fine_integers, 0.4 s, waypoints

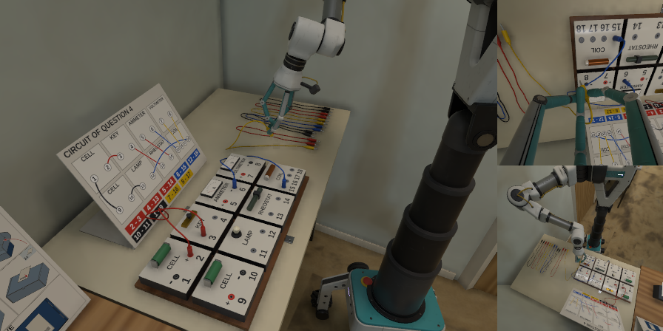R 484 -166 167, 27 3 -96, 71 67 22, 16, tips 0 2 197, 16 12 198, 18 -10 178. Base. Camera 444 753 711, 9 -79 -60, -99 -12 0
48384,-16594,16670,11746,26428,1989,1584,0,201,19703,1582,1248,19832,1830,-991,17822,0,0,0

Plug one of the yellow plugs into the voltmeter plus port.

53575,-11244,15986,8705,23875,3358,66,0,1022,19359,42,221,19189,1787,-1043,17836,14,-7,1
